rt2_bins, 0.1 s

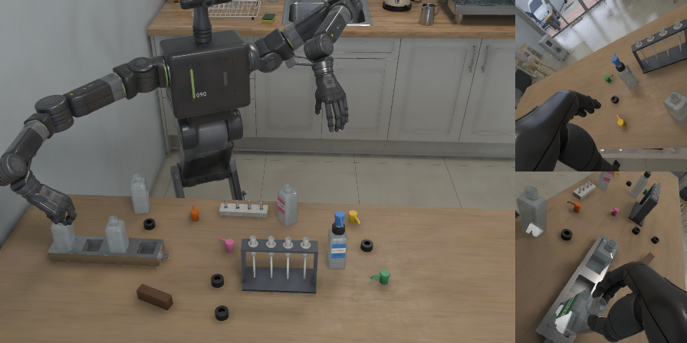R 412 -560 1031, -19 -8 -98, 37 92 -14, 21, tips 15 28 125, 24 64 125, 6 63 126, -10 43 56, -22 41 51. L 407 275 1187, 0 0 -100, -100 0 0, 96, tips 15 12 123, 21 -106 124, 4 -106 125, -13 -107 122, -28 -104 102. Base. Camera 1719 -382 2014, -78 25 -57, 33 95 -2

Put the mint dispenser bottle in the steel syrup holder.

0 126 127 127 130 123 128 240 128 128 128 128 128 128 128 128 128 128 128 128 128 128 128 128 128 128 128 128 128 0 128 128 128 128 128 128 128 128 128 128 128 128 128 128 128 128 128 128
